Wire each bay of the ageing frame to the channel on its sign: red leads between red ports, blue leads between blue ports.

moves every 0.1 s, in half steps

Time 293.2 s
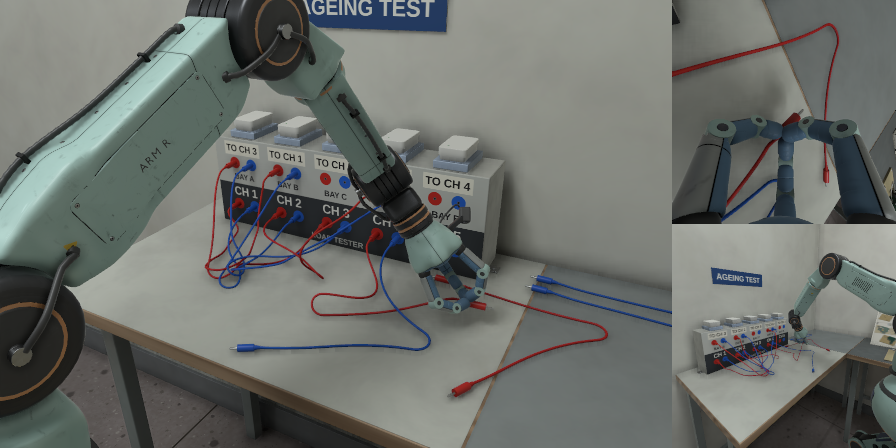C526 R553627439556579476501470405002t500490633i506503630m492507632e477514405

R461406519505432507500t500506496i496498498m506494495
R448412525503420505500m507494495
R446422531504420501500t500507495i495497497m507493494
R447430539505418497500t500508495i494497496m508493493
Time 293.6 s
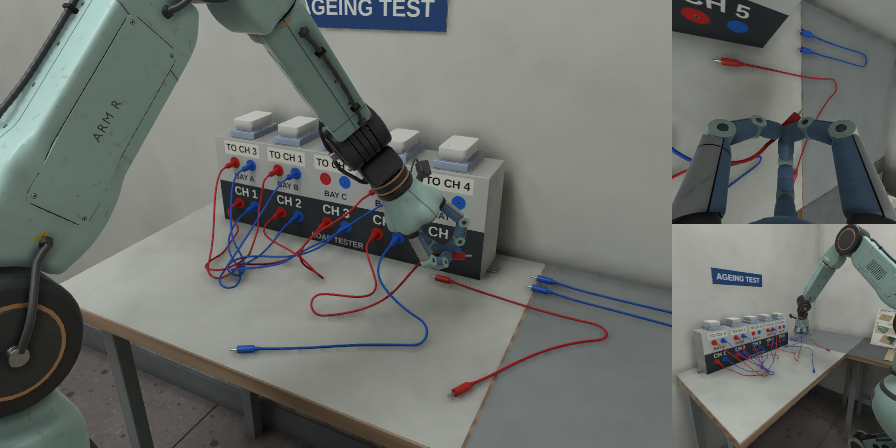C526 R542606445557581512554473420001t500490633i505503630m492507632e466494391

R451440540505420494500m509492493
R464458535505436494500t500509494i493496495m510492492
R479474529505454494500t500510493i492496494m510491491
R487484525504466493500m511491491
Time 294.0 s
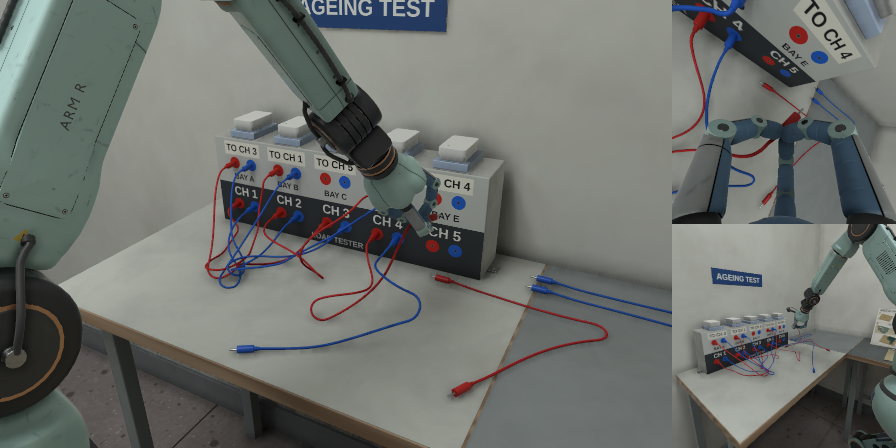C526 R534596454549578540584472453001t500490633i505503630m493507632e461487383

R490492518503478497500m510491491
R495498509501490498500
hold
R500500500
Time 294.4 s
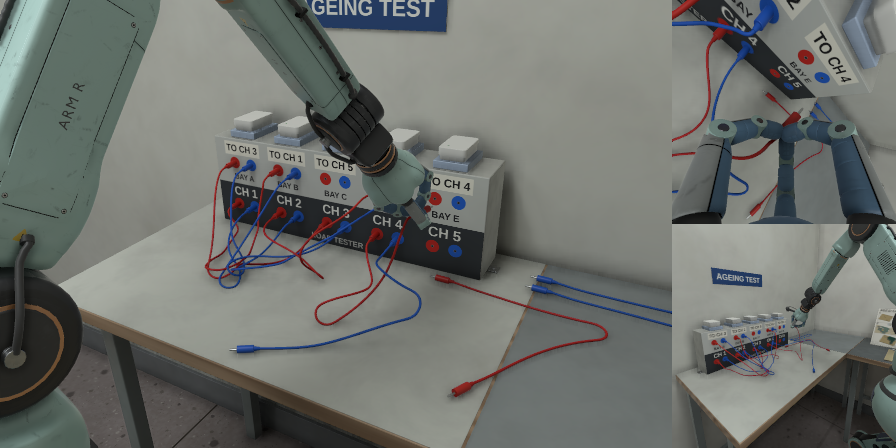C526 R533595456546577545588470462001t500490633i505503630m493508632e460487382

hold
hold
R500498510501490498500
R499496520503480497500
R500494526504474495500
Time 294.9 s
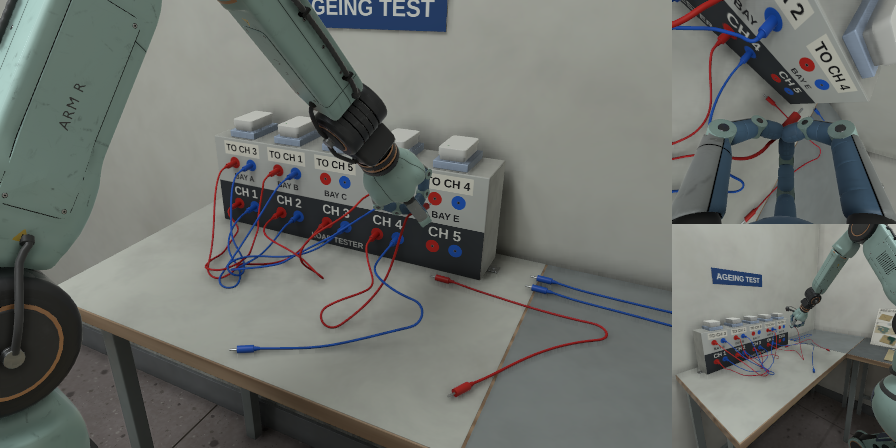C526 R533594458544576548589470466001t500491633i505503630m493508632e461487382

R501496530506472492500
R509504536505480491500
R518510541502490494500
R521514541501496498500
